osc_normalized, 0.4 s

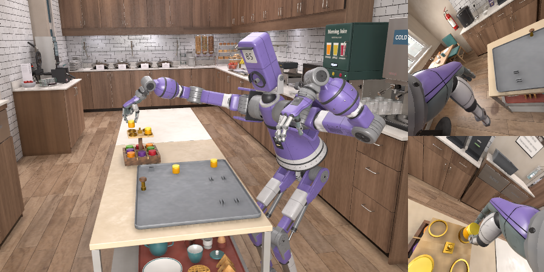R 604 -548 211, -1 0 -100, 84 -55 -1, 17, tips 15 24 124, 15 68 125, 7 45 63, -10 42 56. L 389 392 300, 0 0 -100, -100 0 0, 96, tips 15 12 123, 21 -106 124, 4 -106 125, -13 -107 122. Base. Camera 1301 1219 632, -53 -80 -27, -83 56 -2

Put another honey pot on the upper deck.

[0.001, -0.002, -0.031, 0.000, 0.000, 0.000, 0.96, 0.000, 0.000, 0.000, 0.000, 0.000, 0.000, 0.000, 0.000, 0.000, 0.000, 0.000, 0.000, 0.000, 0.000, 0.000, 0.000, 0.000, 0.000, -1.00, 0.000, 0.000, 0.000, 0.000, 0.000, 0.000, 0.000, 0.000, 0.000, 0.000, 0.000, 0.000, 0.000, 0.000, 0.000]
